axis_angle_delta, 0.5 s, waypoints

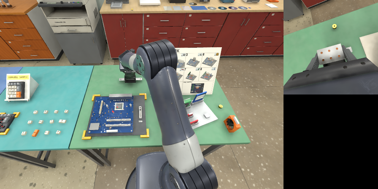R 688 234 91, 53 2 -85, 3 -100 0, 70. Base. Head 0 52. Camera 18 154 688, 61 0 -79, 0 -100 0

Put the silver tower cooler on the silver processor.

position: -8.9 2.3 5.8; rotation: 0.91 0.32 0.26 8.9; gripper: 6.0
base: 0.0 0.0 0.0
